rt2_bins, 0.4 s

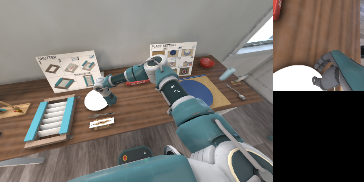R 512 121 48, 28 47 -83, -41 -73 -55, 22, tips 15 28 125, 23 65 125, 7 66 125, -10 40 66, -22 39 59. Base. Camera 125 -16 669, 56 -12 -82, -21 -98 0

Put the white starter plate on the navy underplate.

0 128 127 122 126 129 128 198 128 128 128 128 128 128 128 128 128 128 128 128 128 128 128 128 128 128
